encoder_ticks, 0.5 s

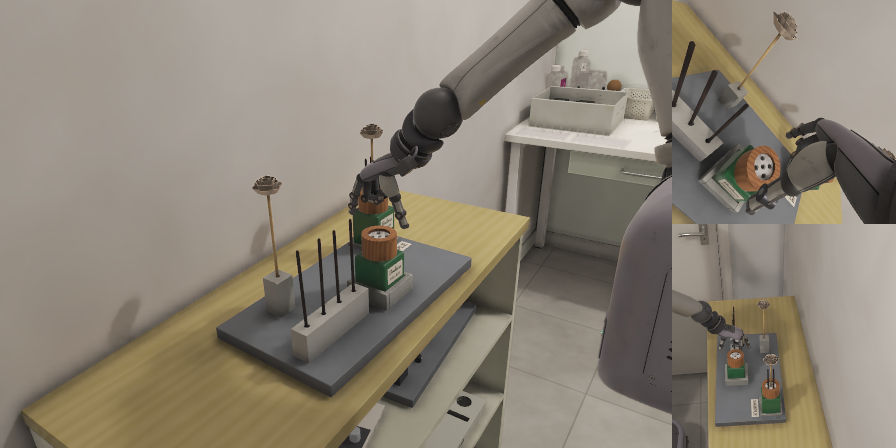R joints 158 17 14 117 103 20 -111, 508 -125 170, 0 1 -100, 100 2 0, 60, tips 12 -10 103, 13 89 103, 5 36 62, -8 34 56. Torso joints 773. Base. Camera 40 543 548, 58 -69 -43, -78 -62 -5
3845,2237,2202,3382,3219,2271,780,60,12,-10,103,13,89,103,5,36,62,-8,34,56,773,0,0,2048

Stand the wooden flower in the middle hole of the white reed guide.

3710,2339,2323,3246,3315,2269,707,35,12,3,105,13,62,105,5,36,62,-8,34,56,773,0,0,2048
